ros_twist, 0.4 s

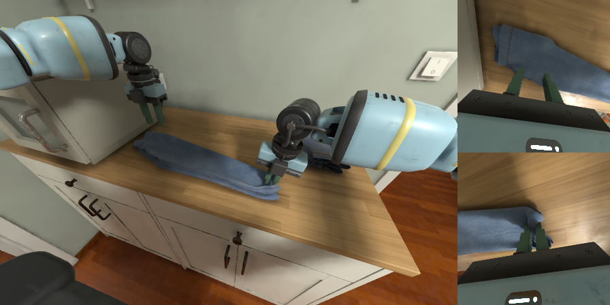R 536 -8 896, 1 11 -99, -9 -99 -11, 9. L 606 405 999, -1 1 -100, -1 -100 -1, 39. Base. Camera 220 25 1245, 75 22 -63, 29 -96 0

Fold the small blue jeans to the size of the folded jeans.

right_twist: {linear: {x: 0.001, y: -0.007, z: 0.015}, angular: {x: 0.00, y: 0.00, z: 0.00}}
right_gripper: {position: 0.007}
left_twist: {linear: {x: 0.000, y: 0.000, z: 0.000}, angular: {x: 0.00, y: 0.00, z: 0.00}}
left_gripper: {position: 0.039}
cmd_vel: {linear: {x: 0.000, y: 0.000}, angular: {z: 0.000}}
